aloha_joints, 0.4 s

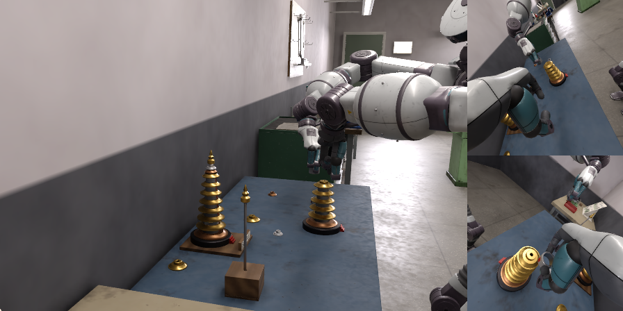R joints 126 42 -119 110 128 -41 -59, 585 -37 211, -1 3 -100, -21 98 3, 18, tips 24 31 133, 26 84 134, 9 55 79. L joints 120 86 -101 125 114 -56 -43, 506 311 287, 1 -3 -100, -27 96 -3, 19, tips 24 -31 133, 25 -86 135, 9 -54 92. Torso joints 481. Base. Camera 452 1531 603, 26 -94 -21, -96 -27 1
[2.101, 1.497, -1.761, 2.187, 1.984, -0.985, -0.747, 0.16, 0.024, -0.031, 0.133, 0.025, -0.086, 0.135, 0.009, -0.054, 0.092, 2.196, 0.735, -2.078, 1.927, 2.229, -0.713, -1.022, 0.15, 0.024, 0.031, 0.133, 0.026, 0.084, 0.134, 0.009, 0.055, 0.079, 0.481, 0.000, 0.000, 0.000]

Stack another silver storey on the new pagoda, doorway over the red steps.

[2.103, 1.498, -1.759, 2.188, 1.984, -0.986, -0.747, 0.16, 0.024, -0.031, 0.133, 0.025, -0.086, 0.135, 0.009, -0.055, 0.092, 2.259, 0.739, -2.163, 1.991, 2.166, -0.577, -0.849, 0.02, 0.025, 0.036, 0.131, 0.027, 0.077, 0.132, 0.009, 0.056, 0.079, 0.481, 0.000, 0.000, 0.000]
